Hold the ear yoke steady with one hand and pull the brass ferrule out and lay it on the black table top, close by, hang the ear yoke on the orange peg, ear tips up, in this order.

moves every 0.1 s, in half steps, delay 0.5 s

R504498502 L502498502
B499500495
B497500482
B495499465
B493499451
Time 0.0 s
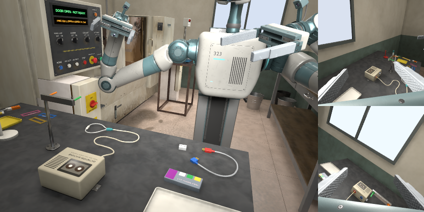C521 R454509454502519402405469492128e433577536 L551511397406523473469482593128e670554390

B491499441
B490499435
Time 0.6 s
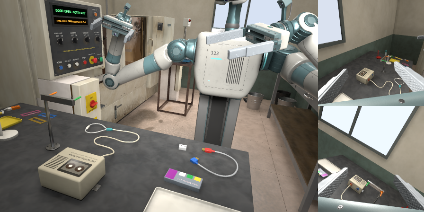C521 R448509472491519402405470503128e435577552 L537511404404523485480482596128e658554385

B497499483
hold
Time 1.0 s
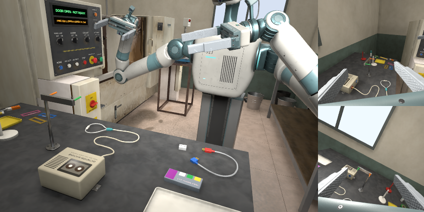C521 R442509504473519406407470520128e445577585 L517511420403523503498482598128e632554379

L504498502
hold
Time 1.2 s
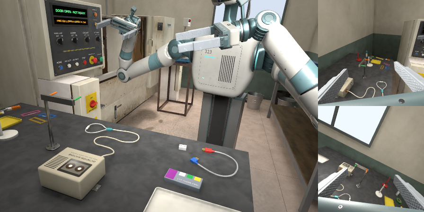C521 R441509511469519407408470524128e449577594 L513511424403523507503482598128e624554378

hold
hold
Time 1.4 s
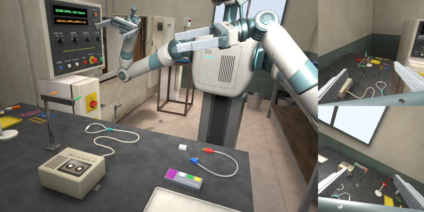C521 R441509511469519407408470525128e449576595 L513511424403523507503482598128e623554378

R498510488496500494497 L496508498504498498496
R492526474492500484500 L484518494506494494489
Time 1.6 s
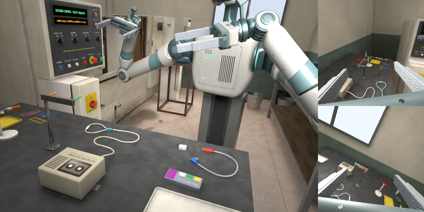C521 R441509511469519407408470525128e449576595 L513511424403523507503482598128e623554378

R484550452488500472492 L470532490512490488500
R477566438484500462485 L458542484516486484490
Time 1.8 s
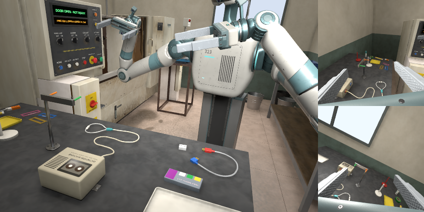C521 R441509511469519407408470525128e449577595 L513511424403523507503482598128e623554378

R475578426480500454500 L450554480520482480500
R473582420480500450492 L444562477522480478491
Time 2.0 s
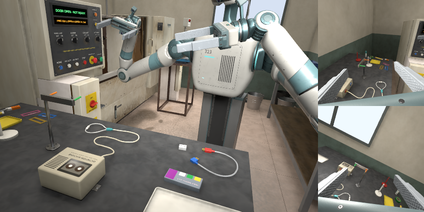C521 R441509511469519407408470525128e449577595 L513511424403523507503482598125e623554378

R475586418486502446500 L442566477522480476500
R475588418495502442491 L440566477522478474490
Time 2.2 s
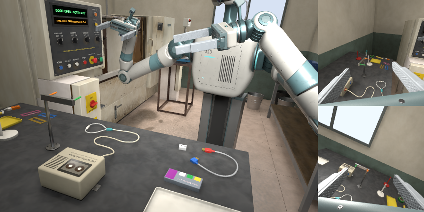C521 R440512508470518406406476525118e450579594 L511513424403525506500479598117e622555378

R479592418505502438500 L440566477520478474500
R481594418511502434490 L440566477518476472490
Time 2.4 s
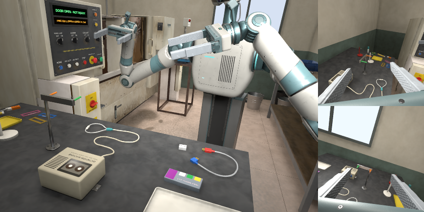C521 R438518502472518405404489526110e453585592 L507517422405530503495474596107e618555378

R487594420521502432500 L442568475516476472500
R491590424527504430492 L442568475514476472491
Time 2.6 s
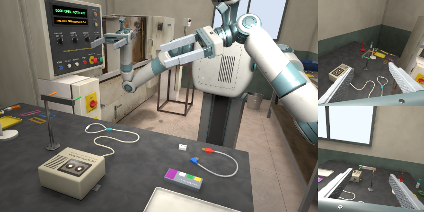C521 R435526494475516404404506526102e457593589 L501523420407536499487468594098e613556379

R497582432535506430500 L442568477514476472500
R501576440541508432493 L442566477512474472490
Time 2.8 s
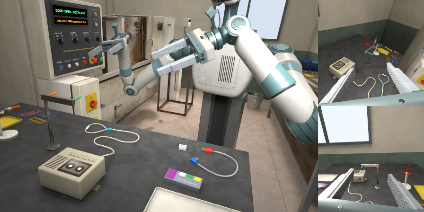C521 R433534487478519404407524526093e460597586 L495530417410544496478463590088e607556381

R504568448547510436500 L444566475510474470500
R508562456551512440493 L446566476506474470490
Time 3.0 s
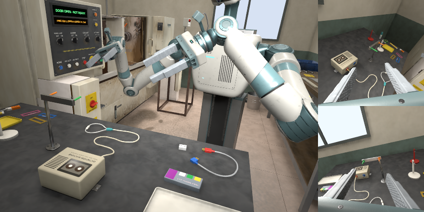C521 R431543479483527405413542528083e459597584 L490536415415552493468460586078e601556382

R510554464550512446500 L448562478504474472500
R512546470552512450493e437418433 L450558478502474474491
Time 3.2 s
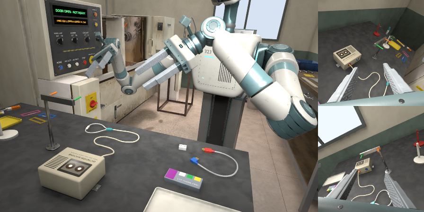C521 R430549474488535407421553531075e455594583 L485541413419558490461459583069e595555384

R512540478552512454500e449446408 L454556480502474476500
R514534480552510458500e461472386 L456554478500476476500
